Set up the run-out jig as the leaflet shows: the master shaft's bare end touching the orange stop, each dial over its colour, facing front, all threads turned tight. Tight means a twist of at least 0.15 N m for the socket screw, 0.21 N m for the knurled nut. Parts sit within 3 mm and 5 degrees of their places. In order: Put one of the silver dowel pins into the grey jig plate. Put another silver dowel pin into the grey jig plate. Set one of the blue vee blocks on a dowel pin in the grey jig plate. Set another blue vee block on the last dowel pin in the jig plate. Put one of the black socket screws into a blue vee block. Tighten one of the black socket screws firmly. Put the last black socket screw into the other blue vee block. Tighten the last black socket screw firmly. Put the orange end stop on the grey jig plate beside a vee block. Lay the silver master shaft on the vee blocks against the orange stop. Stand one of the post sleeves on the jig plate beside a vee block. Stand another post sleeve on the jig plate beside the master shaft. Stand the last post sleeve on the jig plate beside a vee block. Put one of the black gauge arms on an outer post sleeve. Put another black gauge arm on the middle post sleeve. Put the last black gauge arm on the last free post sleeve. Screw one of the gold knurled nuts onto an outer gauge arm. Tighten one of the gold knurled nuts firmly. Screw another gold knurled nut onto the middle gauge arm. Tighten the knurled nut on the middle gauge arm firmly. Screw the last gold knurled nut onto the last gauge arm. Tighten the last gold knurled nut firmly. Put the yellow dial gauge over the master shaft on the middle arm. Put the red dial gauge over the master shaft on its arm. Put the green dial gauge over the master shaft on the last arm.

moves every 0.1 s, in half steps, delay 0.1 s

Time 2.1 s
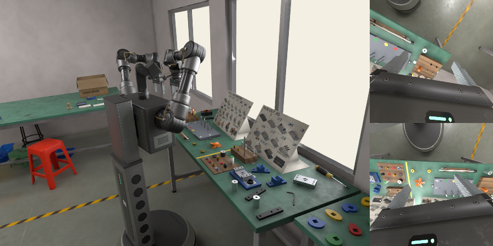C521 R483617655500600500441500580110e511541594 L440632758500600500440500580110e385554727

hold
R500496500 L500496500
R500486500e500488500 L500486500e500488500
R500474500e500472500 L500474500e500472500
R500460498e502458500 L500460498e500458500
R500450498e498452498 L500450498e500452498
R500444498e496450496 L500442498e502450496
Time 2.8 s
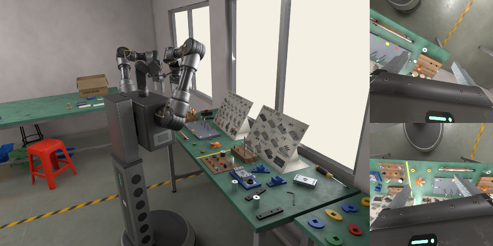C521 R483611655500600500441500580110e511533594 L440626758500600500440500580110e385547727

R500446500e496452496 L500444500e502450496
R500452500e498454498 L500452500e502454498
R500458500e500456502 L500458500e500456502
R500456500e500456500 L500456500e500456500
R500456500e502456500 L500456500e500456500
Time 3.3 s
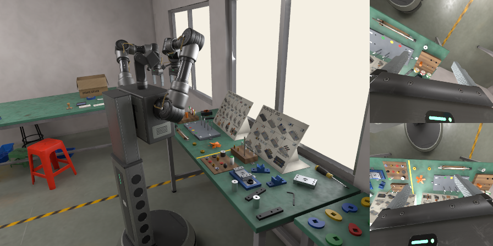C521 R483598655500600500441500580110e510522593 L440614758500600500440500580110e385535726

R500456500e500456500 L500456500e500456500
R500456498e502456502 L500456498e500456502
R500454500e500454500 L500454500e500456502
R500456500e502456500 L500456500e500456500
R500456500e500456500 L500456500e500454500
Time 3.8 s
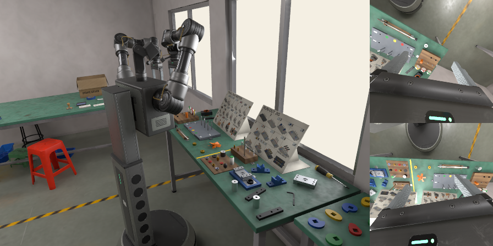C521 R483587655500600500441500580110e510510593 L440602758500600500440500580110e385524726

R500458498e502456500 L500458498e500456500
R500460498e502456502 L500460500e498458502
R502468500e506462506 L500468500e498464506
R500482500e506476504 L500482500e498476506
R500494500
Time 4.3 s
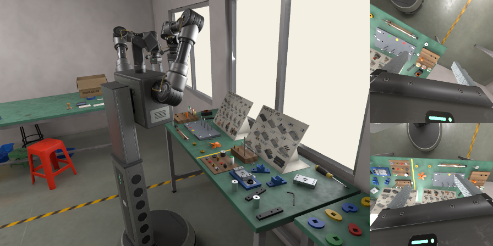C521 R483577655500600500441500580110e511501594 L440593758500600500440500580110e384514727

hold
hold
hold
hold
hold
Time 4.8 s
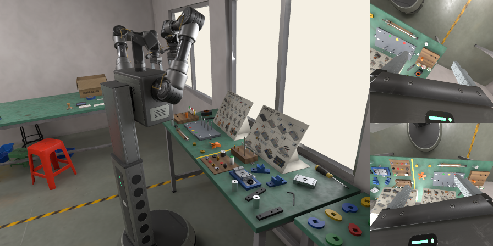C521 R483577655500600500441500580110e511501594 L440593758500600500440500580110e384514727

L498498502
L494498504500500498500
L487498511500498496500
L475498515502498494500
L465498522502496494500
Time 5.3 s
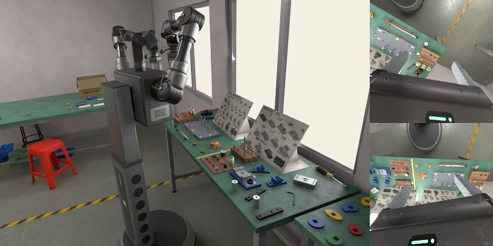C521 R483577655500600500441500580110e511501594 L437592760502600500440501580110e381516727

L457498526502496492500
L451502530501496490500e450516497
L445508531501496488500e440522495
L439514531499496486500e436530497
L435520531499498486500e432540499
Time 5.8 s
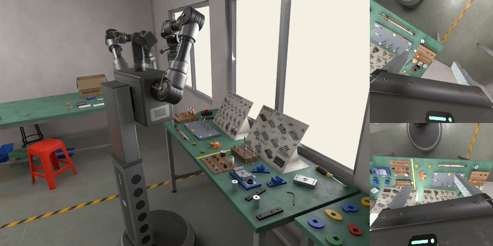C521 R483577655500600500441500580110e511501594 L425594768512599501437507578110e367521727

L434528533499498486500e430548502
L435538531499500484500e428556504
L439550525497502482500e428566504
L447562521497504482500
L455574516497506484500
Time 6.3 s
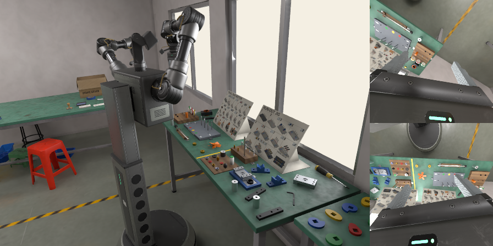C521 R483577655500600500441500580110e511501594 L409605775527596499440518578110e349537728

L469584514497510484500e451590514
L484592509495514482500e461598520
L500598504495518482500e475602525
L518598497497522484500e487602527
L538598492499526486500e504600532
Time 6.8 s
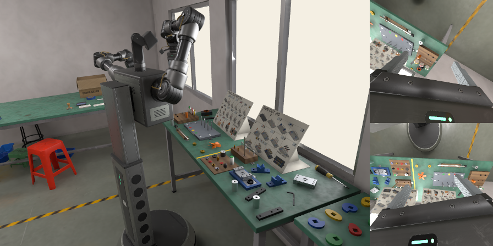C521 R483577655500600500441500580110e511501594 L406628777541591490455529584110e340561733

L555596487499532486500e518594537
L571590484501536488500e536592544
L585582482503540488500e552580543
L595570481507542490500e562570545
L599560481510544492500e570558545
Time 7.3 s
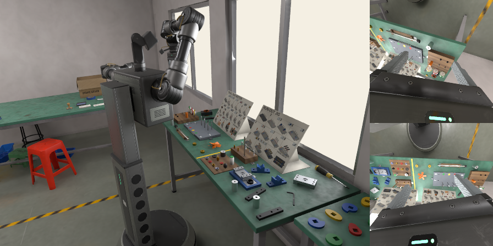C521 R483577655500600500441500580110e511501594 L424650773546586478487531594110e351583744

L601546481514546493500e578538542
L603532483518548495500e586518542
L595522485522548499500e588508538
L586512490522546501500e588494534
L566506495520542505500e581482526
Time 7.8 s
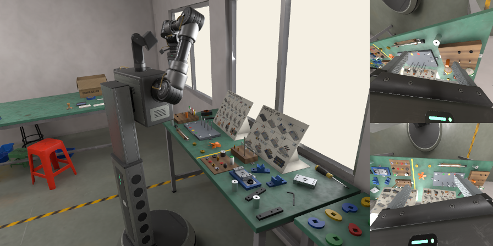C521 R483577655500600500441500580110e511501594 L449658769538589473528517594110e372588754

L544502502518534509500e571470522
L524500507517528513500e561464517
L509496514517522515500e551458509
L501490520517520517500e548456508
L495484524517518517500e544452504
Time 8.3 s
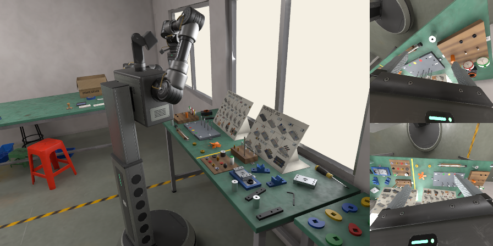C521 R483577655500600500441500580110e511501594 L455658772522595479550507586110e388579757

L491482528517516517500e536456502
L490478531517512515500e532454498
L488476531517510513500e526456497
L483474529515510513500e520458495
L483474529513508511500e520462495
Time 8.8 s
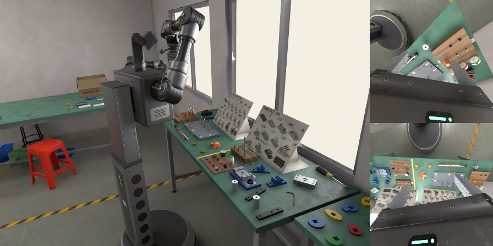C521 R483577655500600500441500580110e511501594 L452652779508599491559503581110e395568757

L485476527512506509500e516468495
L487478523510504509500e512474495
L489482517508504508500e508478496
L493486512506502506500
L494492506
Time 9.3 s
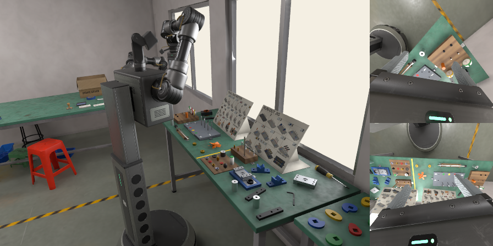C521 R483577655500600500441500580110e511501594 L449647784501600499562500579110e398561756

hold
hold
L500500500
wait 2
R514500491500508500500
R529500483500516500500
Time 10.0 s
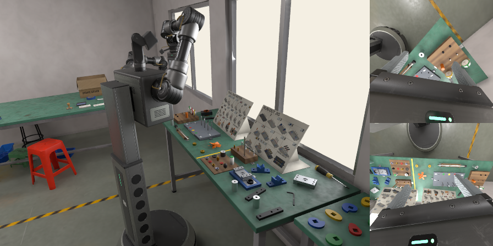C521 R484577655500600500442500581110e512501593 L449647785500600500562500579110e398561756

R551500469500530500500
R570500458500540500500
R588500450500550500500
R597500443500556500500
R599500441500560500500
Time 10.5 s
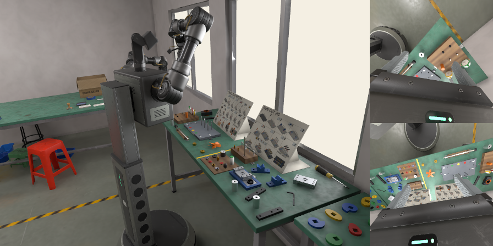C521 R502577644500600500474500597110e524503582 L449647785500600500562500579110e398561756

R599500439500560500500
R595500437500560500500
R595500433498560498500e522504425
R593500429498562498500e508498421
R586498426500562498500e510504421
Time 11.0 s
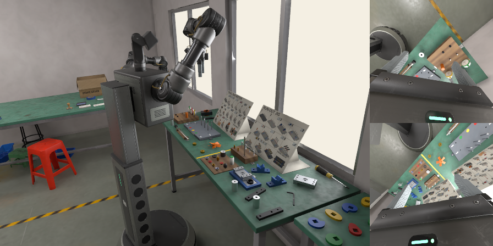C521 R526577628500600500527500596110e533505563 L449647785500600500562500579110e398561756

R580498418500562498500e508506418
R578498412500562500500e498504418
R573498408500562500500e498508418
R565500407500560498500
R554500411498554498500
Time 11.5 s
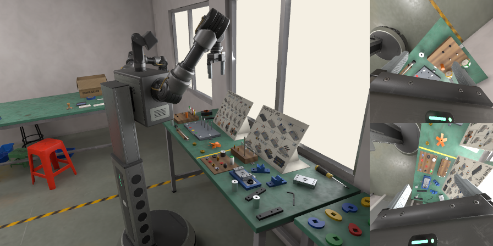C521 R545577606500600501573500569110e535508542 L449647785500600500562500579110e398561756

R548500415498552498500e491512436
R544506416498550500500e483508437
R544518412498550500500e493520432
R542540412500550498500e511538431
R542560416500548498500
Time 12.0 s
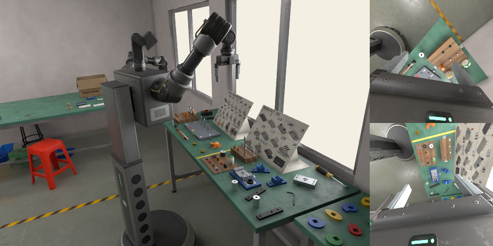C521 R556581584500600501595500530110e534514524 L449647785500600500562500579110e398561756

R537580430498538498500
R527596445498530500500
R518604463498522500500
R511610475500516500500
R507612486500510498500
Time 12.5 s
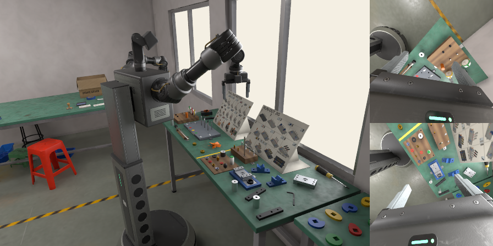C521 R562605571499600500600501505110e544531513 L449647785500600500562500579110e398561756

R503614490
R502612496
R500616498e540570502
R500614500e538570506
R500614500e536576506
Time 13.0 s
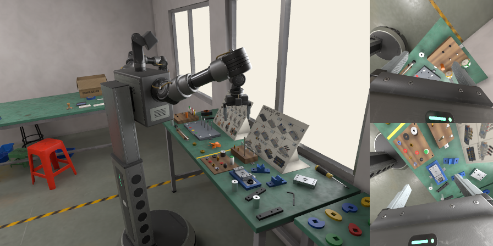C521 R563634570500600500600500503110e554549512 L449647785500600500562500579110e398561756

R500604500e530568506
R500594500e526568507
R500566500e518556503
R500544500
R500522500
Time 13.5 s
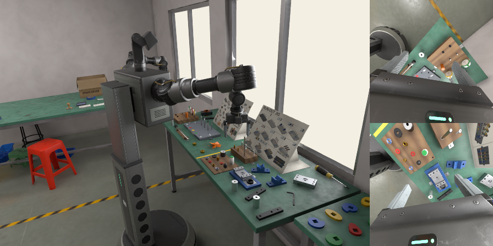C521 R563655570500600500600500503110e560563514 L449647785500600500562500579110e398561756

hold
hold
hold
L500500500 B500500504
B500500514
B500500530
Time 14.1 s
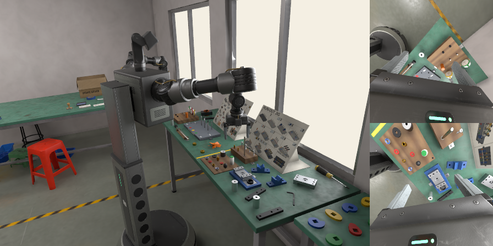C521 R563656571500600500600500503110e561564516 L448647785500600500561500579110e396561755

R498498504 L496500502 B500500546
L492502502 B500500558
B500500566
R498498502 B500500572
R500500500 B500500573
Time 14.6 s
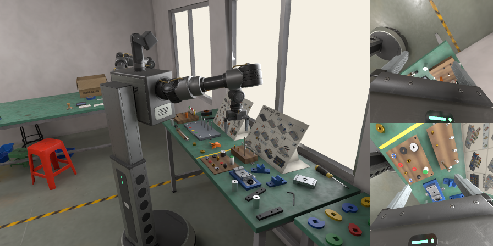C521 R566656598500600500597500522110e576564547 L411647786500600500545500589110e364561745

L500498498 B500500572
B500500565
B500500556
L502500500 B500500542
L504498500 B500500527
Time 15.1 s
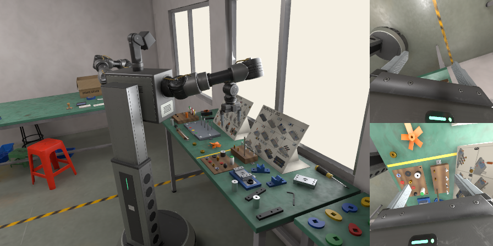C521 R563656631500600500590500545110e584564581 L368647778500600500523500597110e333561728

L506498500 B501500511
R504502494 L506498500 B510500502
B525500499
R504502504 L504502506 B539500500
B545500500
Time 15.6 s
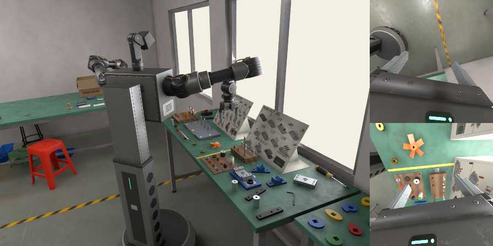C521 R564655639500600501588499548110e588564592 L366646780501600501520499598110e335561734

B542500501
B528500500
B512500499
B502500492
B499500481
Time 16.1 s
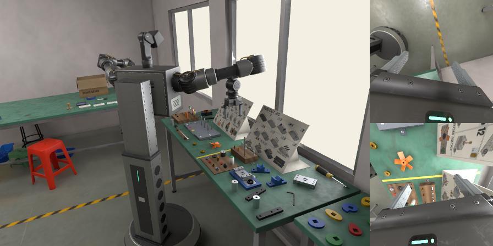C521 R572656656500600499588501548110e594564602 L374648797500600499520501598110e341561746

B499500468
L508504508 B500500457
R508506510 L513508513498502502500 B500500447
B500500437
R500498492500502500500 B500500430
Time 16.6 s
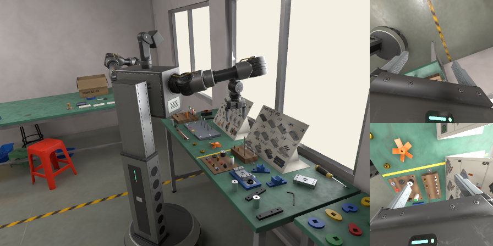C521 R575656635500600500594500534110e589564576 L400648803500600499534501594110e364561760

L498492490 B500500425
B500500421
B500500419
R502502504 B500500420
B500500422
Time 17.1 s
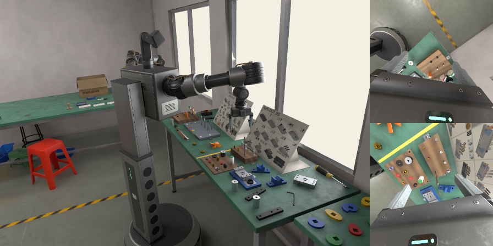C521 R574656594500600500600500506110e570564534 L452647805500600500559500581110e407561774

L498496496 B500500427
B500500433
B500500438
L498502502 B500500448
R500500504 B500500460
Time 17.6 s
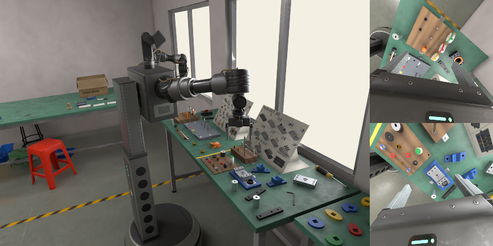C521 R563656560500600500598500481110e546564505 L497647794500600500577500564110e444561777

L496500502 B500500471
R498498502 L496500502 B500500483
R500498504 L494500502
R500498504500498500500
hold
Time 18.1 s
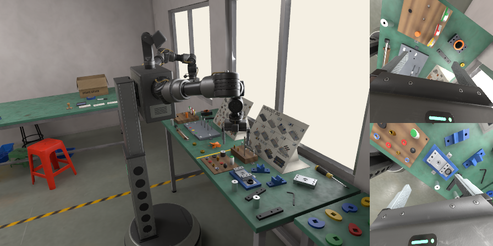C521 R558656551500600500597500474110e540564499 L509647790500600500582500558110e452561776

R500500500
hold
hold
hold
hold
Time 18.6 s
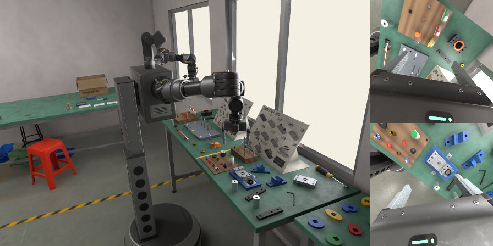C521 R558656552500600500597500475110e540564499 L509647790500600500582500558110e452561776

L481500515500500500460
L459502530500500500460
L436508549500498500460
L419516562
L413534566
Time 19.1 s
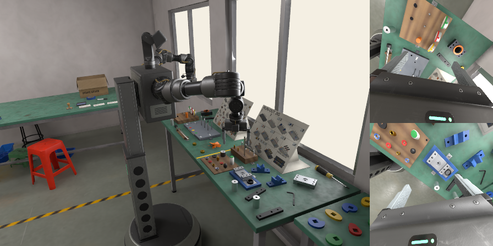C521 R558656552500600500597500475110e540564499 L500648797500600500581500558110e443564779

L419554562
L432578551500500500460
L450592539500500500460e472556509
L465606526502500500460e490562506
L479610517502500500464e504566504
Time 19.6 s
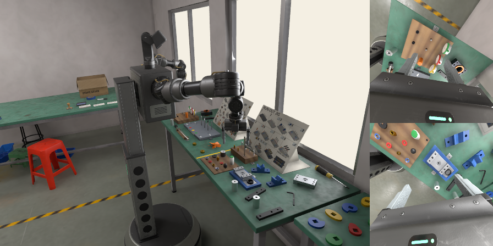C521 R558656552500600500597500475110e540564499 L483665810500600499581501558053e435576781

L490608508
L498594502
L502572498
L502548498
L500522498e500522500
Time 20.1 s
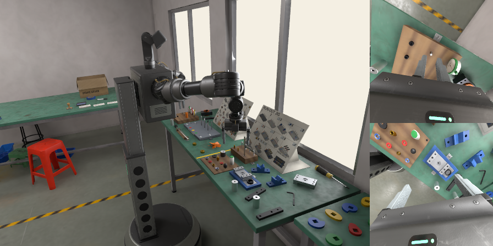C521 R558656552500600500597500475110e540564499 L481689812499600500581501558024e439587781

Le494514500
hold
hold
hold
L500520500
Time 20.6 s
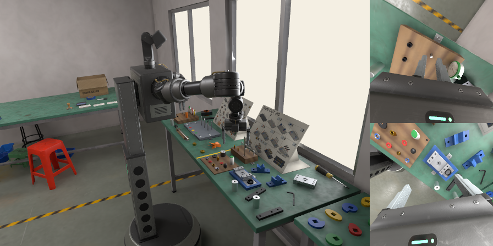C521 R558656552500600500597500475110e540564499 L481690812500600500581500558024e438589781

L500540500
L500544498
L502534500
L500518500
hold
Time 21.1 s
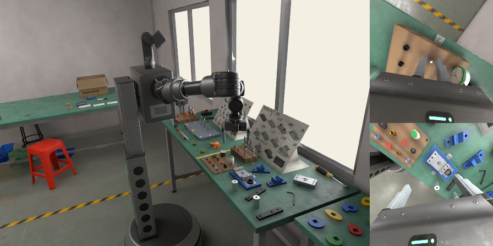C521 R558656552500600500597500475110e540564499 L481698811500600500581500558024e441593780

hold
L500500500500498500476
L500500500
L500500500500500500500
hold
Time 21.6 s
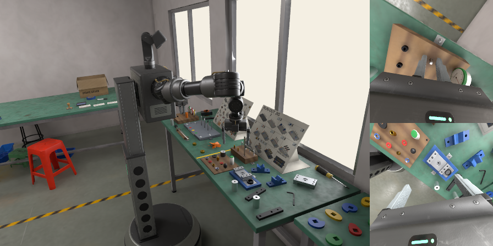C521 R558656552500600500597500475110e540564499 L481699811500600500581500559018e441593780

hold
hold
L500496500
L500480500
L500460500
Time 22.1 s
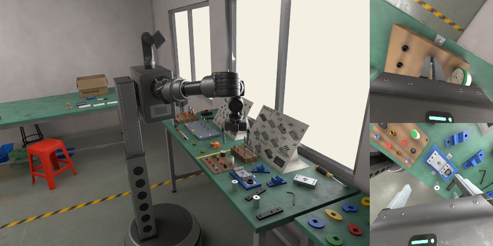C521 R558656552500600500597500475110e540564499 L481698811500600500581500559007e441593780

L500442500
L500428498
L502410496e476450503
L505398490500502500500e472452503
L520412461500504500500e478458501
